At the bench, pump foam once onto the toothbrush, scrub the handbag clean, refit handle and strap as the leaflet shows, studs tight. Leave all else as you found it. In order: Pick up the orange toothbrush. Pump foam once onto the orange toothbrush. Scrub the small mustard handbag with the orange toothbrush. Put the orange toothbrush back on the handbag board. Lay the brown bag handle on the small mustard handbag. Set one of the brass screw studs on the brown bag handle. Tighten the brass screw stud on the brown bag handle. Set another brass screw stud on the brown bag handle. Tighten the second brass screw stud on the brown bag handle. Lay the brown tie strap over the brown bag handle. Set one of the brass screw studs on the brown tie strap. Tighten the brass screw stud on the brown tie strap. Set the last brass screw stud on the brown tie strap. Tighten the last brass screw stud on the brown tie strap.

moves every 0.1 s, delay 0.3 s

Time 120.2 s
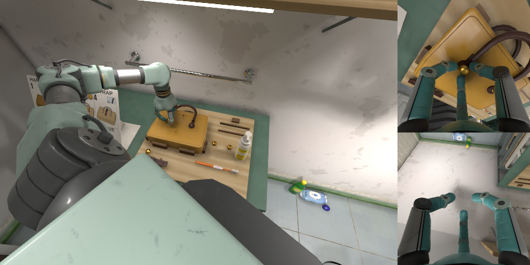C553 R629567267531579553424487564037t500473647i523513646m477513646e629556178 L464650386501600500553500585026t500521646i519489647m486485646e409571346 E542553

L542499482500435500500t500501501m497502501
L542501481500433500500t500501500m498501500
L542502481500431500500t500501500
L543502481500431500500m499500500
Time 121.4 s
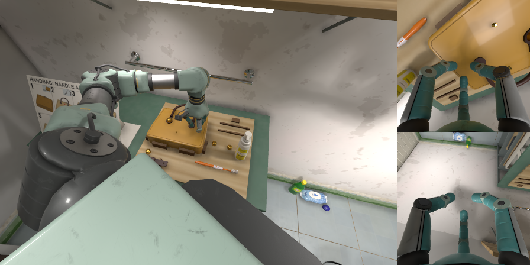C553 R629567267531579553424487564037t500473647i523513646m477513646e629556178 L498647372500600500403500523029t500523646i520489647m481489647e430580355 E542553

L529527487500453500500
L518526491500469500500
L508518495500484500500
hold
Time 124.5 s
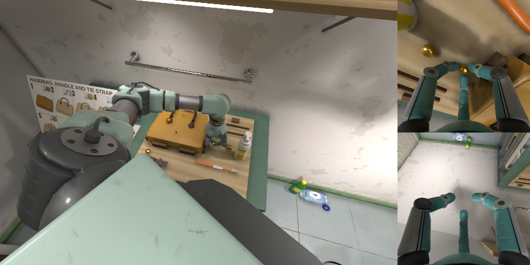C553 R629568267531579553424487564037t500473647i523513646m477513646e628556178 L516667364501600500431501428020t500518647i516490647m485491647e447593354 E542553

Lt500493497
hold
L499492500i492505496
L499481500500499500500
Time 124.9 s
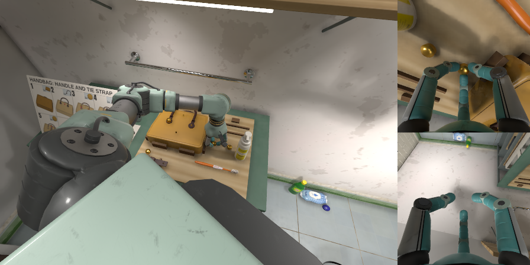C553 R629568267531579553424487564037t500473647i523513646m477513646e628556178 L516667364500600500431500428018t500518646i515491647m486492646e447593354 E542553

L496465502500494500500
L491451504500485500500
L482445509500470500500
L471447515499452500500
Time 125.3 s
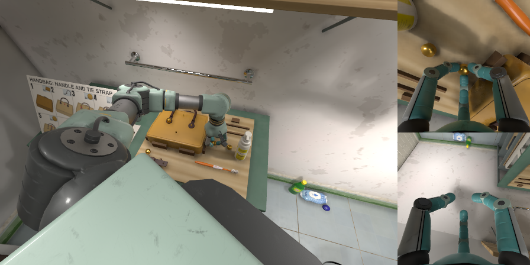C553 R629568267531579553424487564037t500473647i523513646m477513646e628556178 L516664364500600500431500427018t500517646i515491647m486492646e447591355 E542553

L463456520499438500500
L458466523499429500500
L456476524499427500500
L456483523499427500500
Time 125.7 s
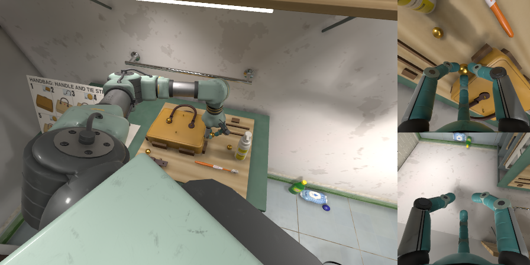C553 R629568267531579553424487564037t500473647i523513646m477513646e628556178 L512650366500600500452501412018t500517646i515491647m486492646e442583357 E542553

L461491521499434501500
L468500517500446501500
L478505511500462501500
L487505506501478500500
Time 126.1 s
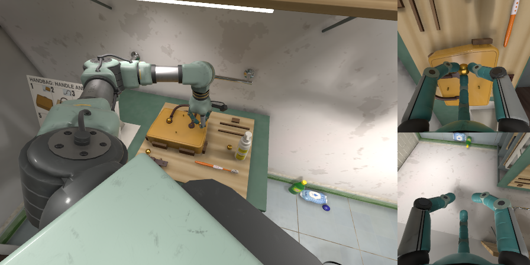C553 R629567267531579553424487564037t500473647i523513646m477513646e628556178 L497641375501600499536499407018t500517646i515491647m486492646e428571357 E542553

hold
Li493506496
L499498499500500500500
hold
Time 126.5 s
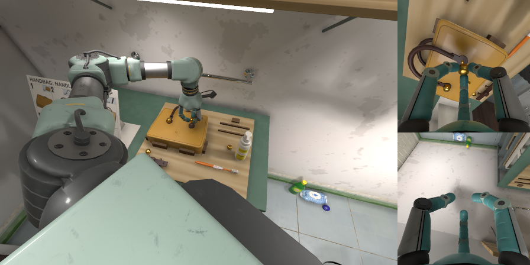C553 R629567267531579553424487564037t500473647i523513646m477513646e629556178 L490642379500600499570500429018t500517646i515491647m486492646e425570356 E542553

hold
L500499499
L500499499
hold
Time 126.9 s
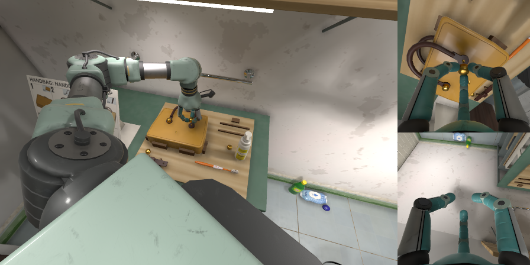C553 R629567267531579553424487564037t500473647i523513646m477513646e628556178 L490642379500600500572500430018t500518646i515492647m486492646e424570356 E542553

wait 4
L500499498
hold
hold
hold
L499502499
L498505500
L498510500
L498512500501500500500
L499512499
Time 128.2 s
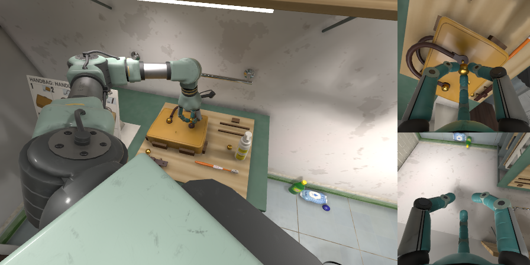C553 R629567267531579553424487564037t500473647i523513646m477513646e628556178 L490643379500600499572500430018t500518646i515492647m486492646e424570355 E542553

L500511499
L500509499
L500506499
L500503500
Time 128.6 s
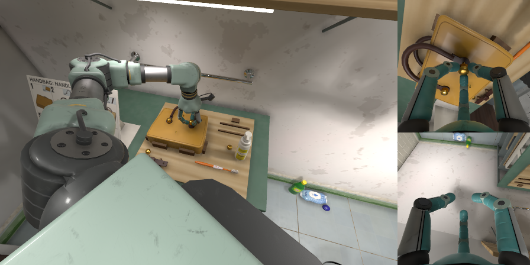C553 R629567267531579553424487564037t500473647i523513646m477513646e629556178 L490647379500600500572500430018t500518646i515492647m486492646e425572355 E542553

L499501500
L499500499
L499500498
hold
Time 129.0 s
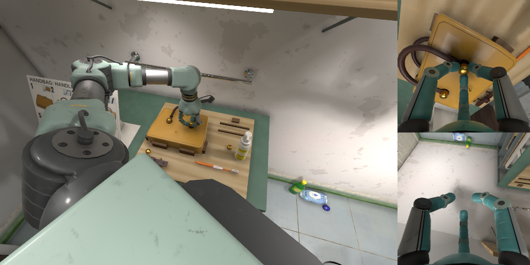C553 R629567267531579553424487564037t500473647i523513646m477513646e628556178 L490649379500600500572500430018t500518646i515492647m486492646e425573355 E542553

L500500498
hold
L501500499t500493497m506504497
L500500499
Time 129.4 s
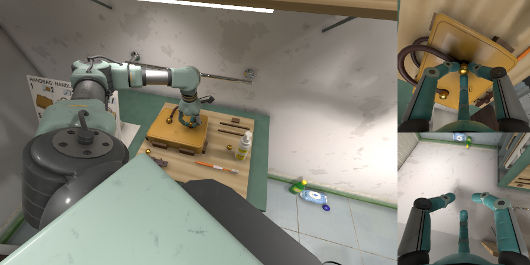C553 R629567267531579553424487564037t500473647i523513646m477513646e628556178 L490650379500600500572500430018t500518646i515492647m486492646e425573355 E542553

hold
L499500499
L499500499
hold
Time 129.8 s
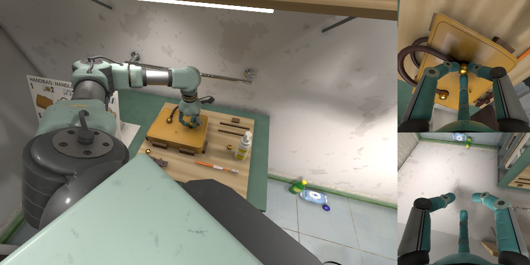C553 R629567267531579553424487564037t500473647i523513646m477513646e629556178 L490650379500600500572500430018t500517646i515491647m486492646e425573355 E542553

hold
hold
L500499499500524500500
L500499499500548500500e503507499
L501499499500570500500
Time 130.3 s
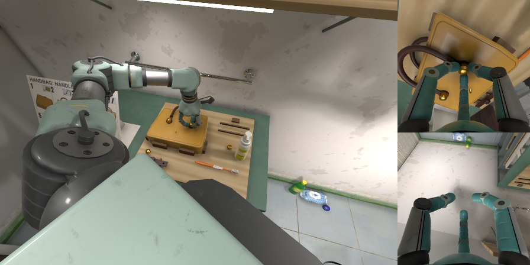C553 R629567267531579553424487564037t500473647i523513646m477513646e628556178 L490650379500600500572500430018t500517646i516491647m486492646e425574355 E542553

L501499499500578500500
L501499499500580500500
L501499499500581500500
L501499499500581500500
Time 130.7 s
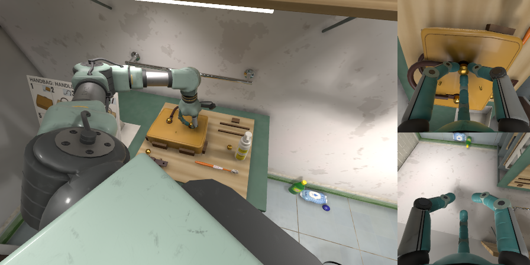C553 R633569264530579554423487563037t500473647i523513646m477513646e633557174 L492652374500600500532500405018t500517646i515491646m486492646e428576349 E542553

L501499498500581500500
L501499498500581500500
L501499497500581500500
L501499497500581500500
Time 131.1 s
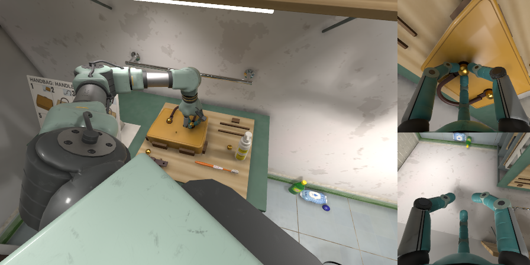C553 R633569264530579554423487563037t500473647i523513646m477513646e633558174 L492652374500600500447500415018t500517646i515491646m485493646e428577349 E542553

L501499497500581500500i495506497m508503497
L500498497500581500500
L500498497500581500500
L500499497500581500500
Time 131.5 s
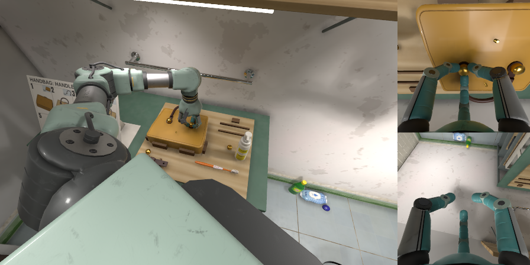C553 R633569264530579553423487563037t500473647i523513646m477513646e633557174 L493652374500600500400500497018t500517646i514491646m485493646e428579348 E542553

L500499497500581500500
L499499497500581500500
L499499497500581500500
L499499497500581500500
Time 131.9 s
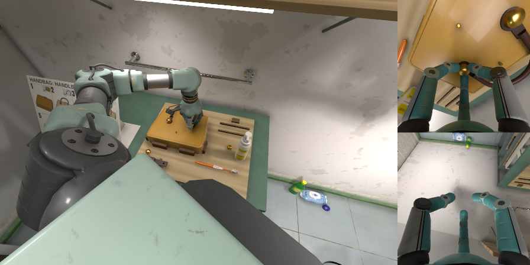C553 R633569264530579553423487563037t500473647i523513646m477513646e633557174 L493652374500600500434500575018t500518646i514492646m485493646e428580348 E542553

L499499497500581500500
L498499498500581500500
L498498498500581500500
L498498499500581500500
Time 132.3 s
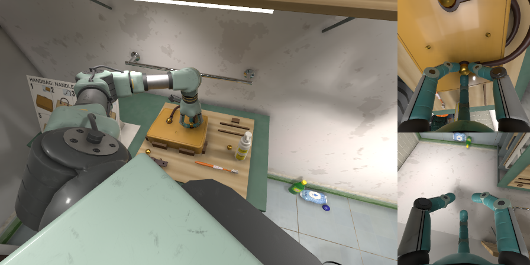C553 R633569264530579554423487563037t500473647i523513646m477513646e633557174 L492652373500600500516500599018t500518646i515492646m486493646e428581347 E542553

L498499499500577500500
L499499499500556500500
L499499499501532500500
hold
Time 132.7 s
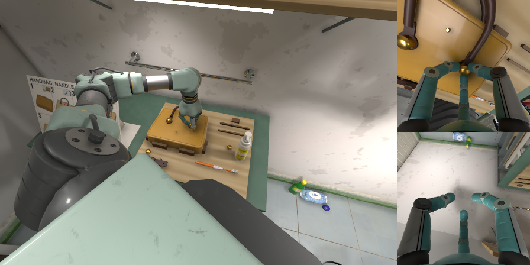C553 R633569264530579554423487563037t500473647i523513646m477513646e633557174 L492652373500600500586500551018t500518646i516492646m486493646e428582347 E542553

Lt500491496m505503497
L499498499500501500500
hold
hold
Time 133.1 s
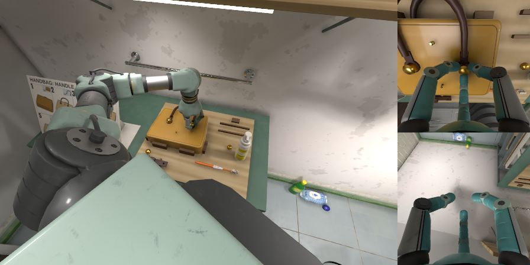C553 R633569264530579554423487563037t500473647i523513646m477513646e633557174 L492652373500600500597500526018t500518646i516492646m487493646e428583346 E542553

hold
Lt500496498i497502499m503502499
L500498499500498500500t500501500i500501500m501500500
L500495500500492500500t500502500i501499500m499499500
L501493500500482500500t500502500i502499500m498499500
L501493501500463500500
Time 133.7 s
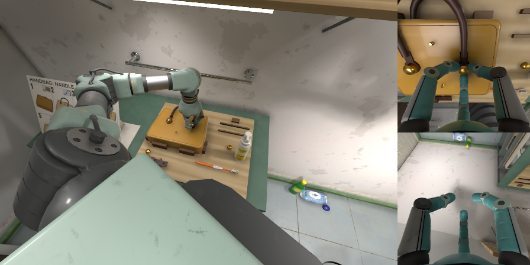C553 R633569264530579554423487563037t500473647i523513646m477513646e633557174 L492652373500600500597500526019t500519646i516492647m486492646e427582346 E542553

L500495500500445500500
L499497500500432500500i501499500m498499500
L499498500500426500500m498498500
L499498500501425500500m498498500
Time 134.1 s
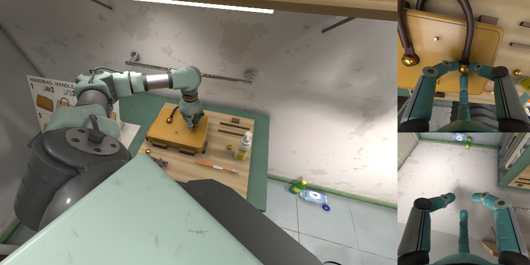C553 R633569264530579554423487563037t500473647i523513646m477513646e633557174 L492650374500600500584500554023t500521646i518491647m484491646e428581347 E542553

L499499499500424500500t500501500i500499500
L499499499500424500500
L499499499500424500500
L500499499500424500500
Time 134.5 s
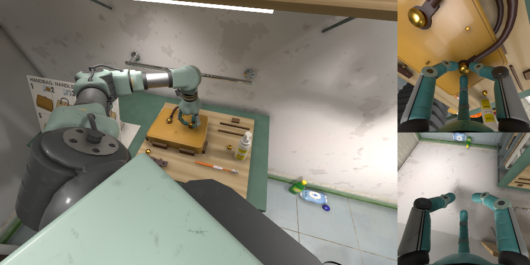C553 R633569264530579554423487563037t500473647i523513646m477513646e633558174 L492650374500600500529500596025t500521646i519490647m482490646e428580348 E542553

L500499499500423500500
L500499498500423500500
L499498499500423500500
L499498499500424500500
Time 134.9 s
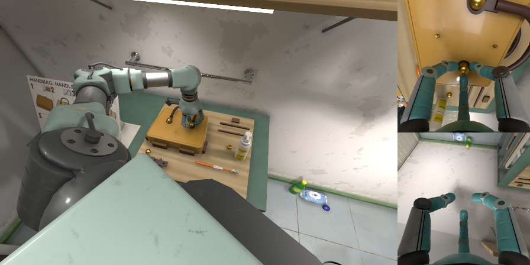C553 R633569264530579554423487563037t500473647i523513646m477513646e633558174 L492650374500600500441500580026t500522646i518490647m482489646e428579348 E542553

L499498499500424500500
L500499498500424500500
L500499498500424500500
L500499499500424500500
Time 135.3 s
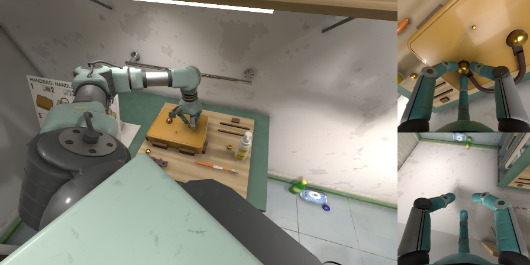C553 R633569264530579554423487563037t500473647i523513646m477513646e633558174 L492650374500600500401500510026t500522646i518490647m482489646e428577348 E542553

L500498499500424500500
L500499499500423500500
L500498499500423500500
L500499499500423500500
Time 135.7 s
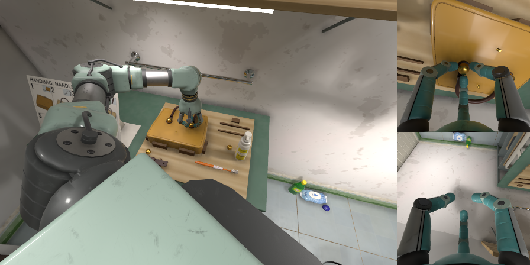C553 R633569264530579554423487563037t500473647i523513646m477513646e633558174 L492650374500600500425500434026t500522646i518490647m482489646e428576349 E542553

L499499499500424500500
L500499499500424500500
L500499500500426500500
L500501499500439500500
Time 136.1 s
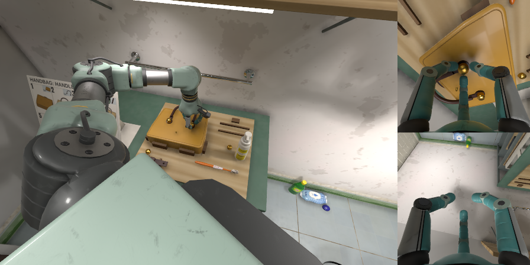C553 R633569264530579554423487563037t500473647i523513646m477513646e633558174 L492650374500600500499500400026t500522646i518490647m482489646e428575349 E542553

L500503499500455500500
L499503499500474500500
hold
L499500499
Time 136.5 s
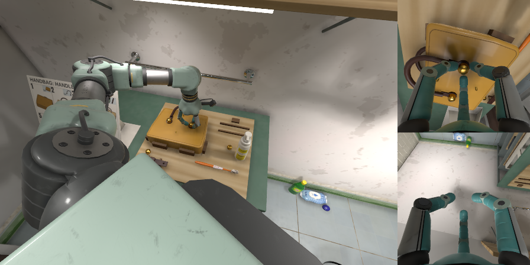C553 R633569264530579554423487563037t500473647i523513646m477513646e633558174 L492651374500600500560500420026t500522646i518490647m482489646e428575350 E542553

Li501499500
hold
hold
Lt500495500i497502500m503502500
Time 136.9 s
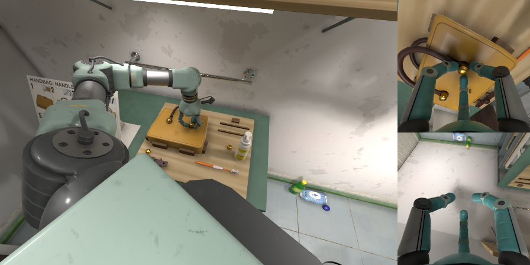C553 R633569264530579554423487563037t500473647i523513646m477513646e633558174 L492652374500600500572500431026t500522646i518490646m482489646e428575350 E542553

hold
Lt500495500i496502500m503502500
L500499499500503500500t500495500i501499500m504502500
L500499499500524500500t500498499i497501499m503501499
L499499499500548500500t500495497i492504496m507504496
L499499499500568500500
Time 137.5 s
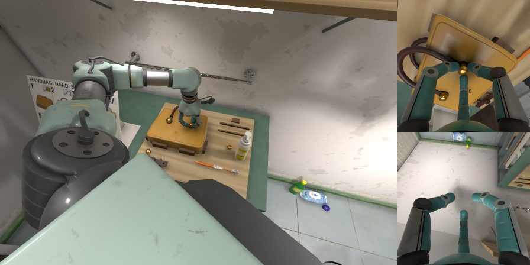C553 R633569264530579554423487563037t500473647i523513646m477513646e633558174 L492652374500600500572500431021t500518647i517491647m484491646e428575350 E542553

L499499499500577500500i493505497
L499498499501579500500i493505497m507503497
L499498499500580500500t500495497i492506496m508504496
L499498499500581500500t500494498m510504496
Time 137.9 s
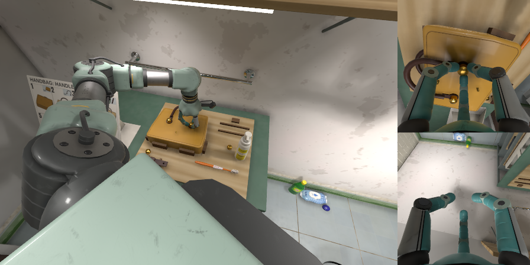C553 R633569264530579554423487563037t500473647i523513646m477513646e633558174 L492652374500600500531500405019t500516646i516491646m485492646e428576349 E542553

L499498499500581500500
L499498499500581500500t500494498
L500498499500581500500
L500499499500581500500
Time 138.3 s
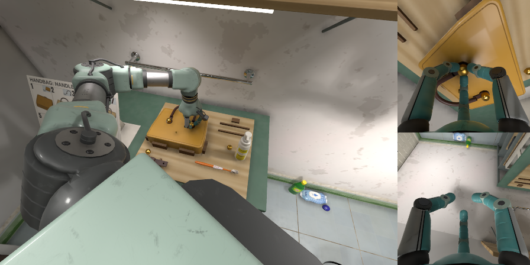C553 R633569264530579554423487563037t500473647i523513646m477513646e633557174 L492652374500600500448500415018t500516646i515491646m485491646e428577349 E542553

L500499499500581500500
L500499499500581500500
L500498499500581500500
L500498499500580500500
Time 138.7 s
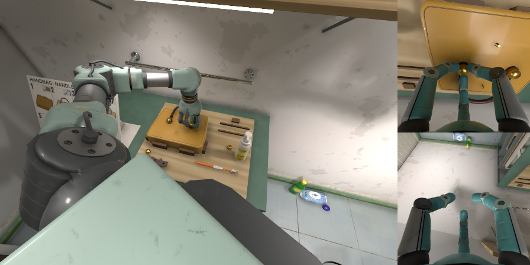C553 R633569264530579554423487563037t500473647i523513646m477513646e633557174 L492652374500600500401500486018t500516646i515491646m485491646e428578348 E542553

L500498499500580500500
L500498499500580500500
L500498499500581500500
L500499498500581500500
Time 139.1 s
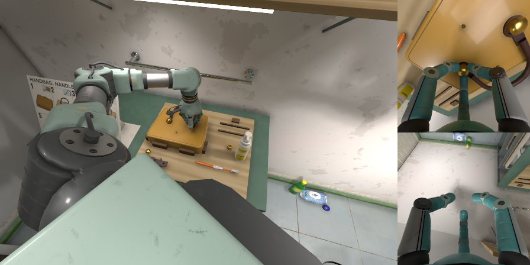C553 R633569264530579553423487563037t500473647i523513646m477513646e633557174 L492652374500600500426500567018t500516646i515492646m485491646e428579348 E542553

L500499498500581500500
L500499498500581500500
L500498499500581500500
L500498499500581500500
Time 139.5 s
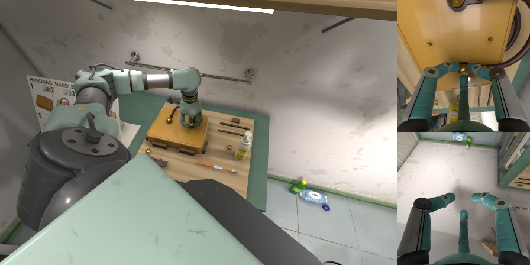C553 R633569264530579554423487563037t500473647i523513646m477513646e633557174 L492652374500600500504500600018t500516646i515492646m485492646e428580348 E542553

L499498499500577500500e501510497
L499498499500556500500
L499498499500533500500
hold
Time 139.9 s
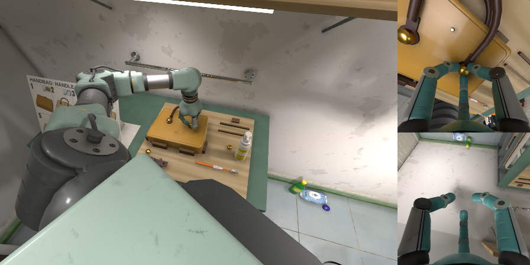C553 R633569264530579554423487563037t500473647i523513646m477513646e633557174 L492652374500600500572500569018t500517646i516492646m485492646e428581347 E542553

Lt500496498i495502498m507502497
hold
hold
Lt500497499i497501499m503501499
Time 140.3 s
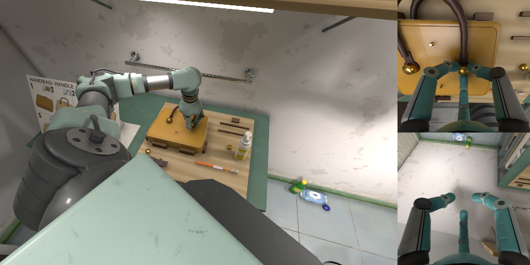C553 R629567267531579553424487564037t500473647i523513646m477513646e628556178 L490651379500600500597500525018t500517646i516492646m485492646e425582352 E542553

L500498499500498500500t500499500i499500500m500501500
L499496499500492500500t500501500i501499500m499499500
L499494499500482500500t500503500i502499500m498499500
L499493499500463500500
L499495499501445500500i502499500m498499500
L499497499501432500500t500501500i501499500m499499500
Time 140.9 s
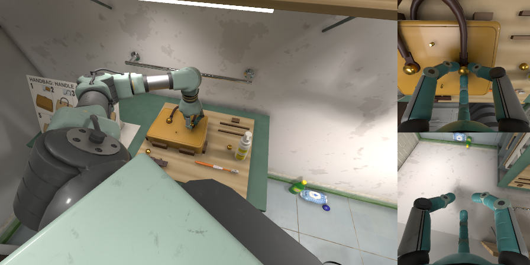C553 R629567267531579553424487564037t500473647i523513646m477513646e628556178 L490650379500600500596500528021t500518647i517491647m484491647e425581352 E542553

L499499499500427500500t500501500
L499498500500425500500
L500498499500424500500t500501500
L500499499500423500500
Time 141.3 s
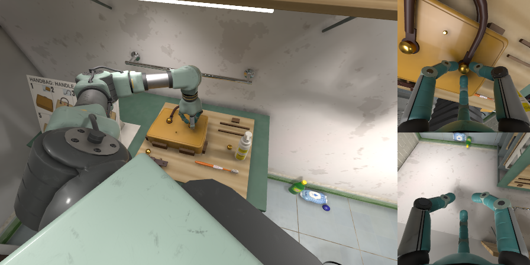C553 R629567267531579553424487564037t500473647i523513646m477513646e629556178 L490649379500600500573500569025t500520647i519490647m482490647e425580353 E542553

L499499499500423500500
L499499499500424500500
L499498499500424500500
L500499499500424500500
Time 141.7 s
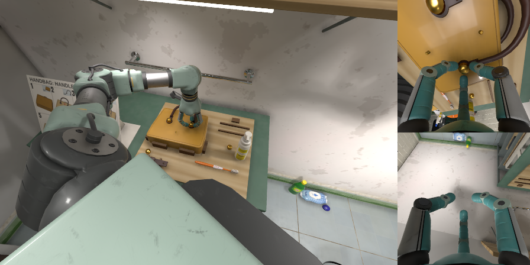C553 R629567267531579553424487564037t500473647i523513646m477513646e629556178 L490649379500600500499500600026t500521647i519490647m482490647e425579353 E542553

L500499499500424500500
L500498499500424500500
L499498499500424500500
L499498498500423500500
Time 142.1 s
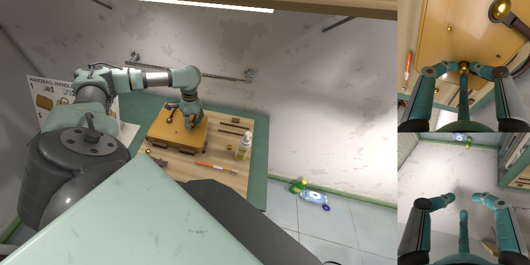C553 R629567267531579553424487564037t500473647i523513646m477513646e629556178 L490649379500600500419500559026t500521647i519490647m482490647e425577354 E542553

L499499498500423500500
L500499499500423500500
L500499499500424500500
L500499499500424500500
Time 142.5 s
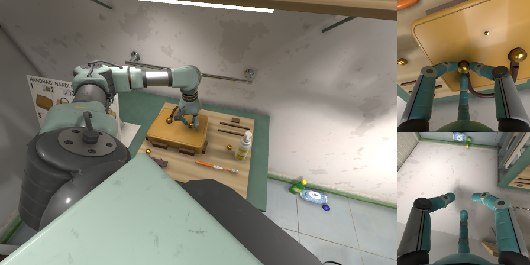C553 R629567267531579553424487564037t500473647i523513646m477513646e628556178 L490649379500600500400500491026t500521647i519490647m482490647e425576354 E542553

L500499499500424500500
L500498499500424500500
L500498499500424500500
L499498499500424500500
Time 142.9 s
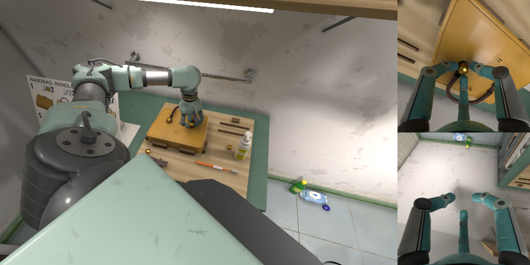C553 R629567267531579553424487564037t500473647i523513646m477513646e629556178 L490649379500600500440500420026t500521647i519490647m482490647e425575355 E542553

L500499499500426500500
L500502499500439500500
L500504500500455500500
L500504499500474500500
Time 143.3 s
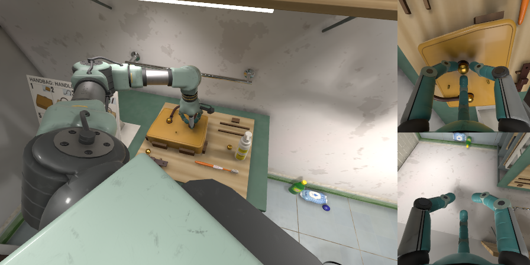C553 R629567267531579553424487564037t500473647i523513646m477513646e628556178 L490649379500600500528500404026t500521647i519490647m482490647e425574355 E542553

hold
L499500499
Li501498501
hold
